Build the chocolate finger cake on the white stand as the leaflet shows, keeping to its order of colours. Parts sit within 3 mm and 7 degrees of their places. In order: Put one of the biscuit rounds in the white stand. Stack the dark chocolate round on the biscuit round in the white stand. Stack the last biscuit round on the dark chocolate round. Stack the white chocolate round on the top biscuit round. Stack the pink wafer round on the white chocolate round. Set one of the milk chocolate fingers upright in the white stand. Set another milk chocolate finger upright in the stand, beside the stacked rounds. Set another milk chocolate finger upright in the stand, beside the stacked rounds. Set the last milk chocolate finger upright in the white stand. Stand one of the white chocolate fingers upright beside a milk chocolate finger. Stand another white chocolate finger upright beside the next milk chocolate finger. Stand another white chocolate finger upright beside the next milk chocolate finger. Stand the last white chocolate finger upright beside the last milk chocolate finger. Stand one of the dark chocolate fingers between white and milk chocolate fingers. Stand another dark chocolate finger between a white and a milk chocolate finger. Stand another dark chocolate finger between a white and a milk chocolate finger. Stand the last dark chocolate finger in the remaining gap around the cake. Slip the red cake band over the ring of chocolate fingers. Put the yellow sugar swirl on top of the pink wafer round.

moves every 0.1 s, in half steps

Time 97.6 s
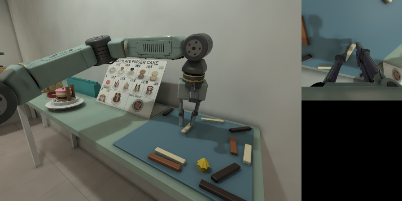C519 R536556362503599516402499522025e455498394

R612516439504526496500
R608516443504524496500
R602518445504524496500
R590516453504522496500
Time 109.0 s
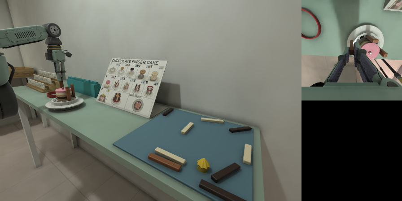C519 R369535452500600500584500446012e330499374

R488500466e486480464
R498500486498502500500e496488484
hold
hold
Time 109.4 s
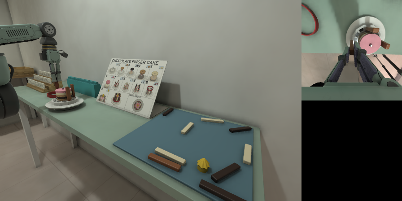C519 R367535447500600500582500443012e328497369

hold
R508500498
R514502494
R518508492
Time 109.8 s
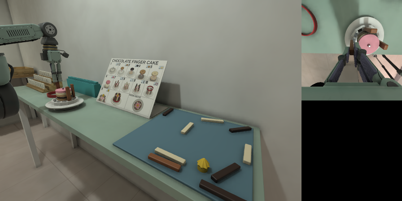C519 R369535446500600500582500443012e328497369

R518518492
R512530494
R504538498
R500532500
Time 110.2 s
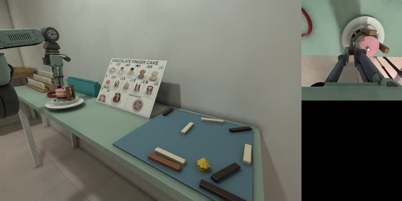C519 R371542446500600500582500443012e327499369

R500520500
R502508500
hold
R500500500
hold
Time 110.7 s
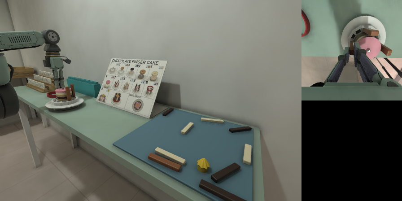C519 R371543445500600499582500443012e326500369

R500500500500500500510
hold
hold
hold
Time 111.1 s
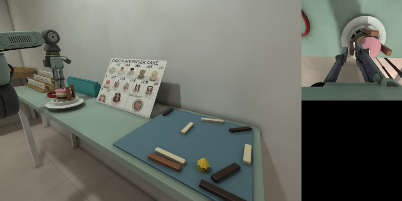C519 R371543445500600499582500443022e326500369

R500496500
R500486500
R500472500
R504460498500502500500
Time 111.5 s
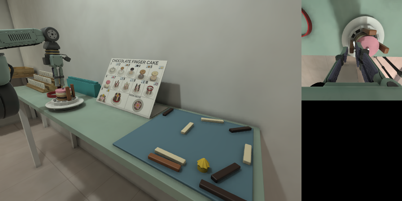C519 R371539445500600499582500443022e327499369

R510456492500506500540
R532470474502520498540
R554490452502534498540
R578500434504548498540
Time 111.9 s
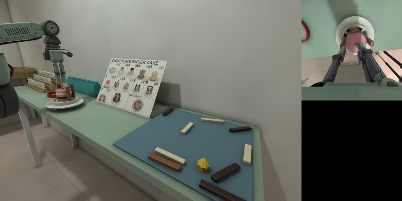C519 R379534438500600501571500429039e327497368

R590500425502556496540
R595500419502562494540
R595500417500562494540
R597500415500564494540
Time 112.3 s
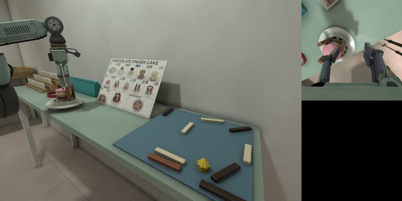C519 R398534421504600502534501406074e326499368

R597500417500564494538
R597502419500564494500
R597502419498562494500
R599500417496562492500
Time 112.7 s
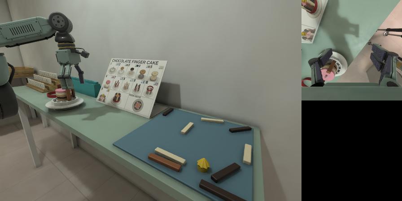C519 R418534404508600500490501401107e331501376

R597500419496562492500
R599500417496564494500
R597500421496562494500
R599500419496562494500
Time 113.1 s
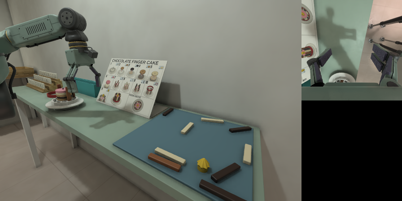C519 R438534387510599494447500415107e344500391

R597502419496562494500
R599500417494562494500
R597500419494562496500e620486561
R597500419494562496500e632484551
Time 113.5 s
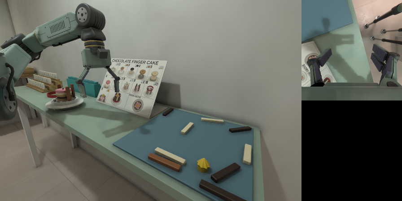C519 R458534370508599486415499447107e367497405

R599502419494562496500
R599502419494560496500
R599510419494562496500
R601532419494562496500
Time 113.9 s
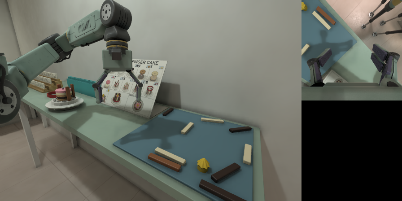C519 R478536353502598480401499488107e398496411

R603556419492562498500
R603578417492562500500
R599588419494560498500
R594590425496556498500
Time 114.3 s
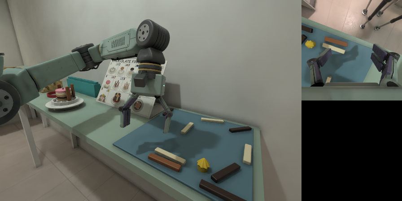C519 R499552336491597477405499532107e432504408

R584586433496550498500
R560564454498534500500
R532538474498518498500
R514514492
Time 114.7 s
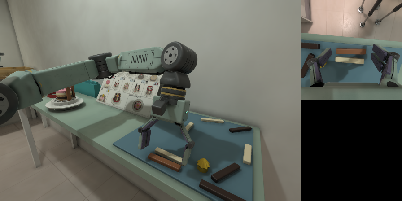C519 R509563327486596478415499552107e450512401

R504504498500502498500
hold
hold
R500512502
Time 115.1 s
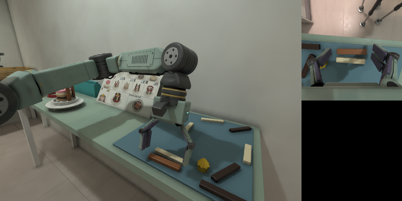C519 R509563327486597478415500552107e451512401

R500524502
R500530500
R500528500
R500518500
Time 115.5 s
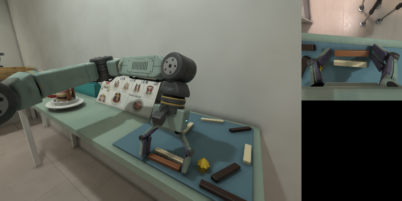C519 R509568327486597478415500552107e451515401

hold
hold
R500500500500500500485
hold
hold
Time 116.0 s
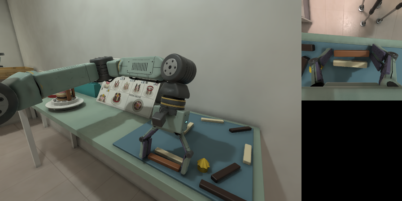C519 R509569328486597478415499552102e451515401

hold
hold
R504504498498500498495
hold
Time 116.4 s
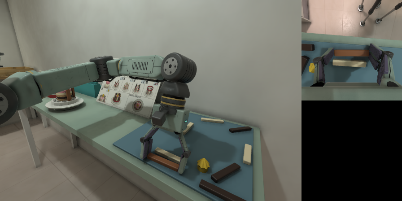C519 R509568328486597479415499552095e451515401

hold
hold
hold
R502492498
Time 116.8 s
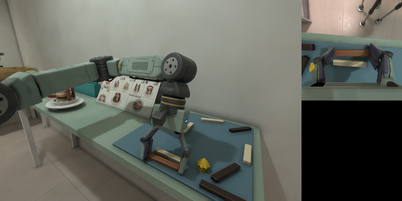C519 R509568328486597479415499552094e451515401

R504478500
R508462512
R516458526
R532480550500500502507
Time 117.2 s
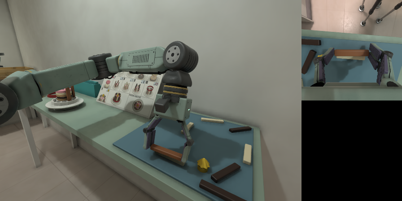C519 R512561331487597478415501552094e450513401

R544512570
R544536570
R534540556
R520530532502500498500
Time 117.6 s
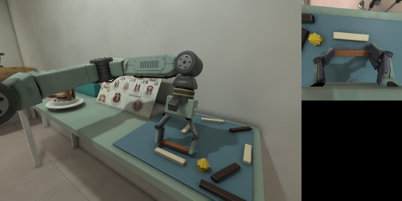C519 R520568344486596477415500552094e450516402

R508518512
R502506502
R502506502
hold
hold
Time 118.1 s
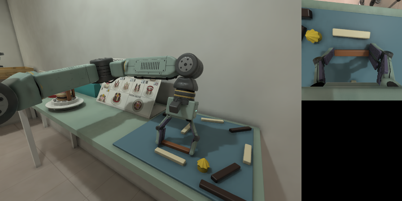C519 R520568344486597478415499552094e451517402

R502506502500502498512
hold
hold
hold
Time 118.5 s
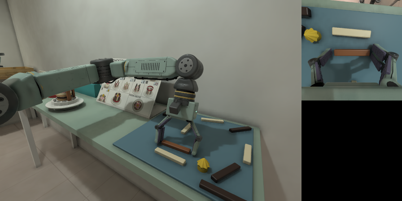C519 R521569345486597478415499552106e451517402

hold
hold
R500492500
R500480500500498500500
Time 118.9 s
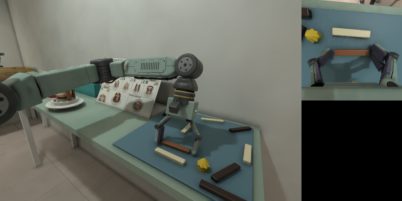C519 R521568345486597478415500552106e450517402

R500466498502486498460
R502454498508468496460
R504458496516444494460
R506478496524422494460
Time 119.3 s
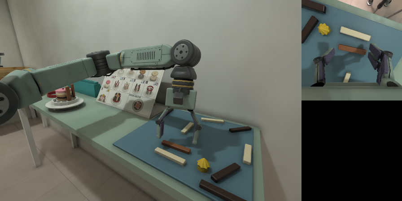C519 R521561344493598482406500533093e448510402

R510498494528410498460e496430482
R512504494528406502460e516434468
R514504494528402506460e536466464
R514504494526402510467e550484458
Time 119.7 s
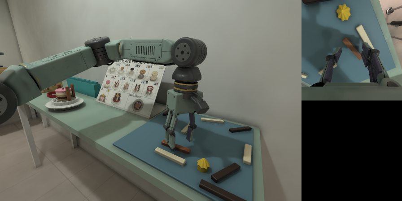C519 R523561343499600500406499467058e451498396

R514506496524408514500
R514504496522414516500
R510502496514434514500
R508502498508458510500
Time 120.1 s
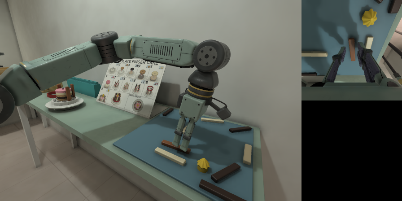C519 R526562342484598511444500417034e461495387

R504502500504480504500
hold
hold
R498510500500498500500
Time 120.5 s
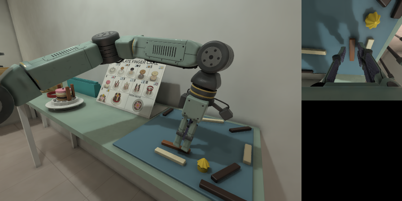C519 R526562342482598511449500414034e462495385

R498520498500496500500
R498526498
R498522498
R500514500
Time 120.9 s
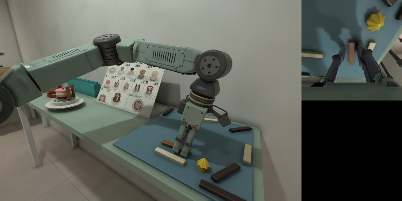C519 R526566342482598511450500413034e463497386

hold
R500502500500500500481
hold
hold
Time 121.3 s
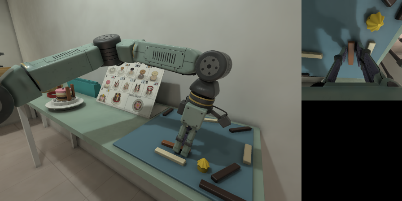C519 R526567341482598510450500413023e463497386

hold
hold
hold
hold
R500502502500500500496
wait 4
R492488506498498496500
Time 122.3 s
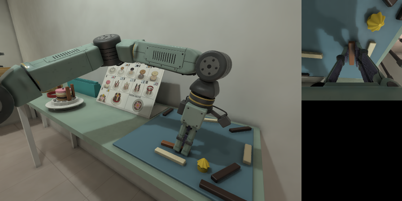C519 R526567342482598510450500413018e463497386

R480472516494496490500
R452438536488492478500e408494573
R424416556482488466500e357504601
R406428571478486458500e321546615
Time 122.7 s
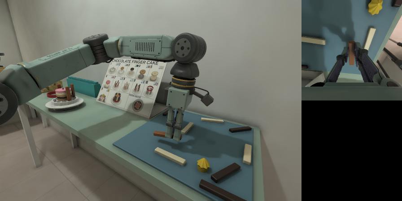C519 R517556349497600502455501411018e445496399

R396452577478484454500e301578603
R395480579478482452500e278598577
R391496581478482448500e258612542
R389502581480482446500e252638502
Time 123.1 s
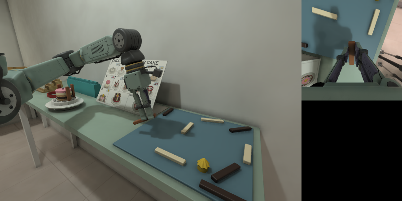C519 R498549363528596490465500406018e400515416

R389504581482482446500
R390506577486482446500
R391506579488482446500
R392506577490482446500
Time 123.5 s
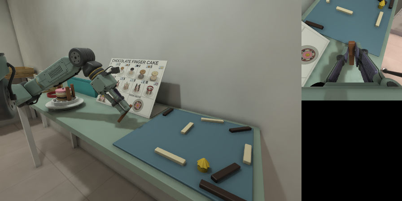C519 R472550382568571485479500402018e352551399

R394508577490484446500
R394510575492484444500
R398510573494484448500
R410518565496484454500
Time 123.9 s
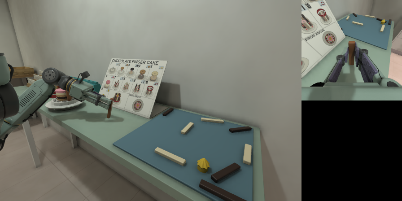C519 R450552398592537492491500400018e342588358

R434524548498490466500
R462526530498494480500
R484522512
R496514502498500500500
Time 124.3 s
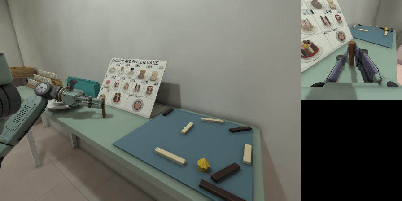C519 R441556405598521497497500400018e351601343

hold
hold
R502504502500502502516
hold
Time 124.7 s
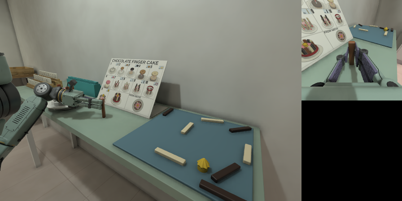C519 R441556405598520497497500400018e351601343

hold
hold
hold
hold
hold
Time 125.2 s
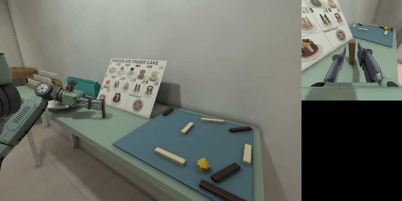C519 R441556405598521497497500400034e351601344

R500500498500500502500
R500498500500500508500
R500496500500500522500
R502494500500500538500
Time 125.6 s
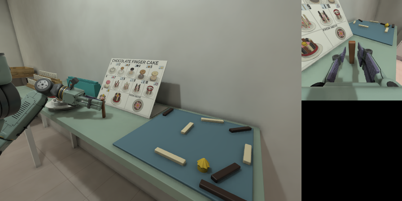C519 R441556405595531497497500400034e346596347

R504492500500500552500
R506490500502504564500
R506488500504518568500
R508488502508532570500
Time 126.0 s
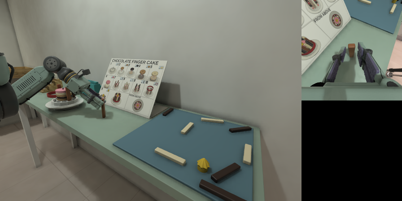C519 R442554405571570491488500401034e333567371

R510490504516552570500
R512490504522568568500
R512492500528576564500
R512494498536582560500
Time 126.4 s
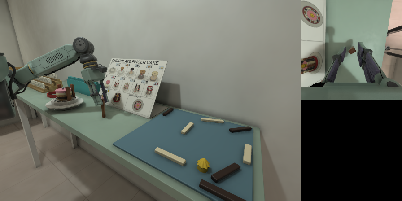C519 R444552405529594483448501415034e347533399

R508496496536580544500e570384546
R504496498532582528500e536370508
R500498498522582514500e508374480
R500500498510580504500e500430482
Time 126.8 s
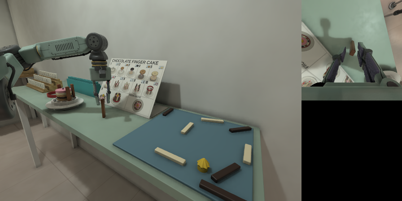C519 R445551405500600499409500458034e357507403

R500500500502570500500
R500502500500556500500
R500500500500538500500
R500500500500522500500
